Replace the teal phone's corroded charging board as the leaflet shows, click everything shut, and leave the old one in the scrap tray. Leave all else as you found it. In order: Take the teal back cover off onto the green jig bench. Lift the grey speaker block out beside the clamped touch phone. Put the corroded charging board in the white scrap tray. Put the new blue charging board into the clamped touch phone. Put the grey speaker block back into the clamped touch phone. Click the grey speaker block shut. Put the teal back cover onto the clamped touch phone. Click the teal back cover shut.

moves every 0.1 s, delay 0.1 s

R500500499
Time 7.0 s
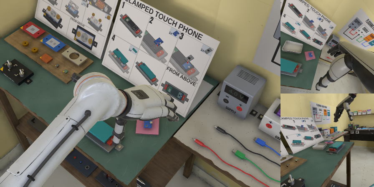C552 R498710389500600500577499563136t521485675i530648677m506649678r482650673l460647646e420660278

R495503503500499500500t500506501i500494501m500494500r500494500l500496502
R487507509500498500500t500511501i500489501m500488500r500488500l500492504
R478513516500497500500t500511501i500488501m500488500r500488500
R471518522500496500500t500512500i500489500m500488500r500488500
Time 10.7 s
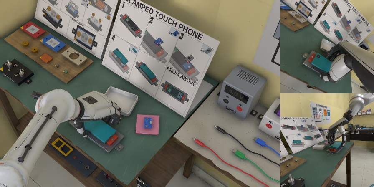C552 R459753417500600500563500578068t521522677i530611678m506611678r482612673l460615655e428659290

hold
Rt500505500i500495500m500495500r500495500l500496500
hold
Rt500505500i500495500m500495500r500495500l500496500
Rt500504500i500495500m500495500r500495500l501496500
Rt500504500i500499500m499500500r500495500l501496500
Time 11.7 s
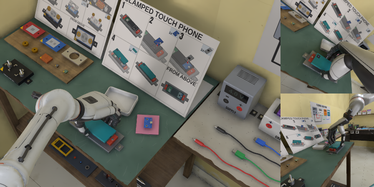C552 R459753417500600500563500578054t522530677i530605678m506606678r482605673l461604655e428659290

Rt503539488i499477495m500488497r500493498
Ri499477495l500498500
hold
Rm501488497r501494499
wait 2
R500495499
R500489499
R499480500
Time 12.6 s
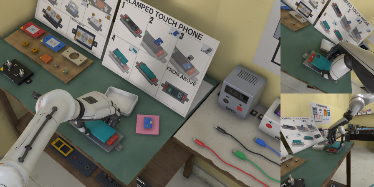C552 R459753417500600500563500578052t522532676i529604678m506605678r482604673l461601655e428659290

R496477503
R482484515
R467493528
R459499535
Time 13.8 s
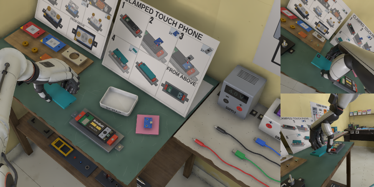C552 R423748447501600499563500578051t523532676i529605678m506605678r482604673l461601655e423664319

R500521499
R501514498
R501507499
R501503499
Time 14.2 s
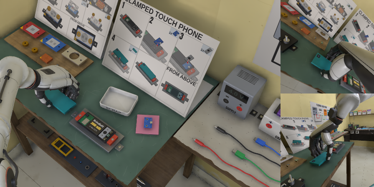C552 R422756448500600499563500578051t522532676i530604678m506605678r482604673l461601655e423665322

hold
hold
R500501499t500520496i500488498m500494499r500497499
R500500499t501500500i500500501m500499500r500499500
Rt500499500i500501500m500501500r500501500l500501500
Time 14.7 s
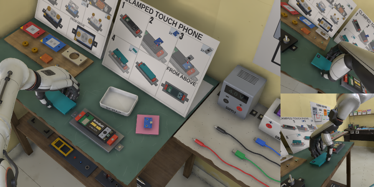C552 R422757449500600501563500578052t522531676i530604678m506604678r482604673l461601655e423665322

R501498499t500499500i500502500m500502500r500502500l500502500
R501493499i500503500m500503500r500503500l500503500
R500486499t500499500i500503500m500503500r500503500l500504500
R500480499t499492500i500507500m500507500r500507500l500512500
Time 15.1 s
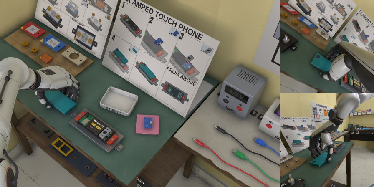C552 R422756449500600500563500578057t522528677i530607678m506607678r482606673l461603655e423665322

R500479499t499493500i500505500m500505500r500505500
R500484499i500502500m500501500
R500491499m500499500
hold
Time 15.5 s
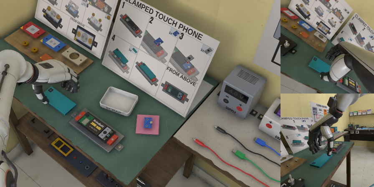C552 R422749448500600500563500578069t522522677i530612678m506612678r482612673l461615655e423664320

R501498499
hold
hold
hold
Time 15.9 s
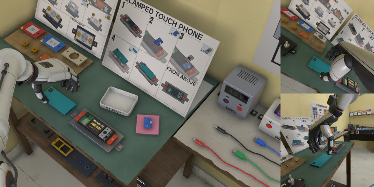C552 R422748449500600500563500578069t521521677i530612678m506611678r482612673l461615655e423664320

Rt500497501i499505501m500493497r500499500
Rt500485502i497517502m501471482r500482494l501490499
Rt500474501i494524501m502454454r502453467l505465489
Rt500472498i493528496m502463442r503450440l509444461
Rt500479497i495519496m502482456r501469438l507454441
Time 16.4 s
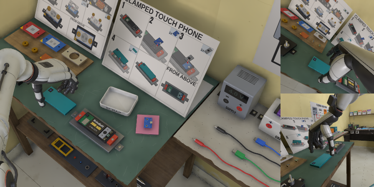C552 R422748448500600500563500578081t521500678i525634680m507570643r485574650l465587648e423664320

Rr501492461l502481448
Rm501499491r501499487l500500473
Rm500501493r501500497l500501490
Rr501500497l501501496
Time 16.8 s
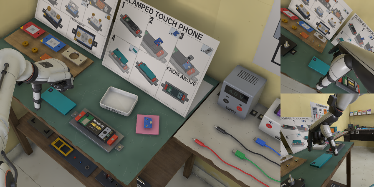C552 R422748448500600500563500578098t521485675i522648676m509561610r485556599l469555589e423664320

Rr500501495l501500497
Rr500500497
Rr500501498
hold
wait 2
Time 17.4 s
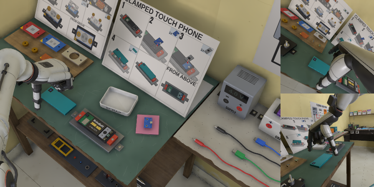C552 R422748448500600500563500578099t521485675i522648676m509562605r486557594l470556585e423664320

R508499492t500505501i499495501
R516499486t500511501i499486502
R521498482t500515501i500482502
R521498482t500513500i500486500
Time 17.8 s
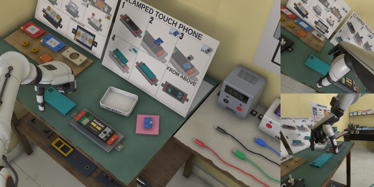C552 R426748445500600500563500578085t522493677i521638678m509562605r486557594l470556585e424663317

R521498481t500512500i500488500
R521498481t500513500i500488500
R521498481t500513500i500487500
R521498482t500511500i500488495
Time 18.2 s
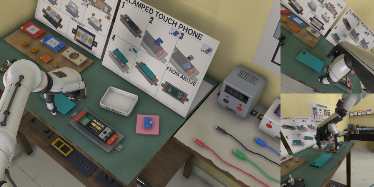C552 R434748438500600500563500578063t522508677i521622678m509562605r486557594l470556585e427661308

R521498482t500509497i500488486
R521498481t500509492i502488480
R521499481t501510484i502491485
R521499481t500507486i501497493
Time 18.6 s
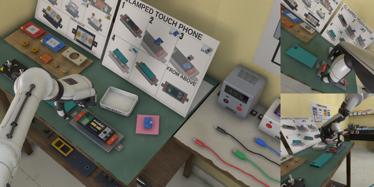C552 R444747430500600500563500578036t522524671i523602660m509562605r486557594l470556585e428660301

R521498481t500503490i500499498
R521498481t500504495
R521498482t500504500i501496499m500500499r500500499l500500499
R521499482t501501498i500500501m500500501r499500500l501500500
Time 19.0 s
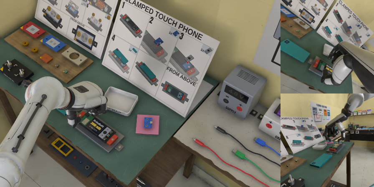C552 R453747423500600500563500578029t522530658i523600656m509562605r486557594l470556585e429659293

R521499481t500500499i500499500m500500501
R522498481t501505497i501495499m500500497r500501497l500500498
R521498482t500500499i500500499m501500500r501500500l500499500
R521500482t501500498i500502500m500500501r500500501
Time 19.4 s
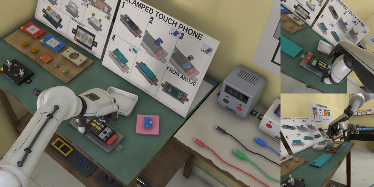C552 R462747415500600500563500578025t523533656i524597656m509562605r486557593l470556584e428659287

R515509486i499504501l500500501
R510517490
R505518495
R502514498
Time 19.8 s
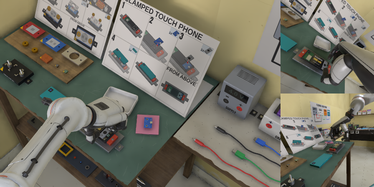C552 R469751409500600500563500578026t524533654i523599656m509562606r486557594l469555585e427659284

R500510500
R499507500l501500500
R500503499
hold
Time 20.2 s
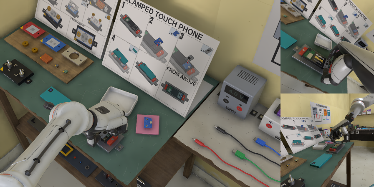C552 R469756409500600500563500578026t524533654i523599656m509562606r486557594l470555585e427659286

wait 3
Rt501507500i501495500
hold
Rt500505500i500495500
Rt499499500i500499500
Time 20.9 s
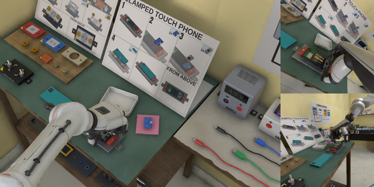C552 R469756409500600500563500578020t524537655i524596657m509562606r486557594l470555585e427659286

Rt500507497i501491496m500500497r500500498l500500498
R500500499t501517493i503482492m500499495r500500496l501500496
Rt502524490i504476488r500500496
Rm500500495r500500496l501501496
Ri505475488m500500495r500500496l501501496
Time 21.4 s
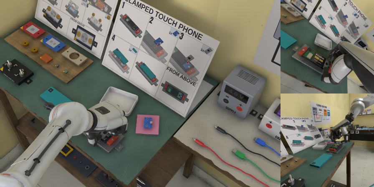C552 R469756409500600500563500578020t524537655i524596657m509561601r486557590l470556581e427659286

Rr500501496
Rm501500496r500501496l500501497
Rt502525490m501500496r500501496l500501497
Rm500500496r500501496l500501497
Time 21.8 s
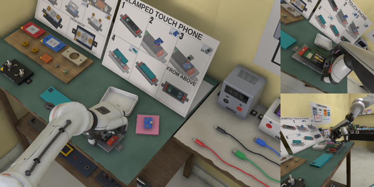C552 R469756409500600500563500578020t524537655i525596657m509561596r486557585l470557577e427659286

R499497499m500501496r500501497l500501497
R499491499
R504485497m500502498r499502498l500501498
R513482491
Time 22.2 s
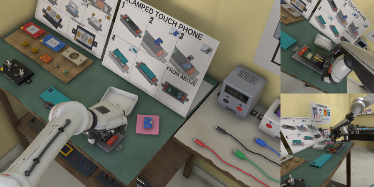C552 R469755409500600500563500578020t524538655i525596657m509562591r486558582l469558574e427659285

R524484484
R535491476m500501499r500502499
R540501472
R539507473500500500500
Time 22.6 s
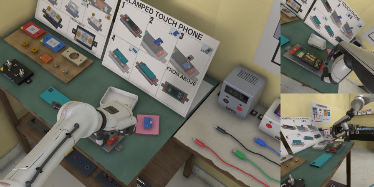C552 R478748403500600500563500578021t524538655i525596657m509564589r486560580l469559572e425660281

R530514479
R515520489
R505524496
R501523499
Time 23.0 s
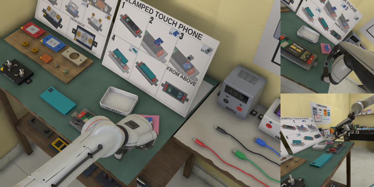C552 R491754394499600500563500578021t524538655i525596657m509564589r486561579l469559572e423660282

R500517499
R500511499
R500504499
R500501500
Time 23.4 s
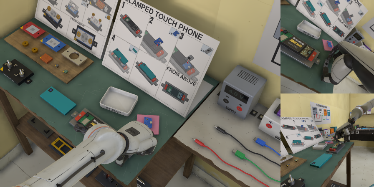C552 R491762394500600500563500578021t524538655i525596657m509564589r486561579l469559572e425659284

hold
hold
hold
R500499499t501513495i501487495
Rt501500500i500499500
